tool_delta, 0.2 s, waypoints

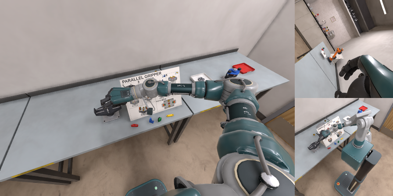R -184 436 322, -69 72 12, -69 -59 -43, 32, tips 15 23 124, 24 70 125, 7 70 125, -10 40 67, -21 39 60. Base. Camera 1514, 0 76 65, 100 0 0

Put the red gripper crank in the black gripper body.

R528475509513515474501t500500500i500500500m500500500r500500499l499500500 B500500500
